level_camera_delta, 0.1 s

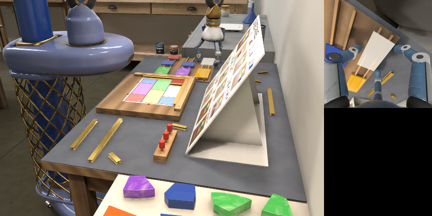R 206 415 1296, -1 100 0, 97 1 -25, 84, tips 0 -50 147, 43 25 146, -43 25 146. Base. Camera 435, -1 45 89, 100 2 0

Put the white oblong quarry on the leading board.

R500504500500500500501t500500500i500500500m500500500
